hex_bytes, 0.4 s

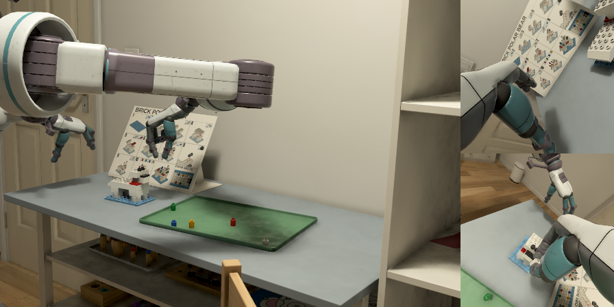R -216 391 1893, -2 100 1, -93 -2 35, 1, tips 22 43 153, 24 73 154, 9 55 79. L -540 425 2050, -11 88 47, -75 24 -62, 119, tips 22 14 152, 30 -130 154, 6 -130 154. Camera 567, 1 20 98, 100 -3 0

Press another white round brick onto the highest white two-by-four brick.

6C7B728D97F781D4FFFFF800800800800800800800800800800800800800800800000800800800800800800800800800
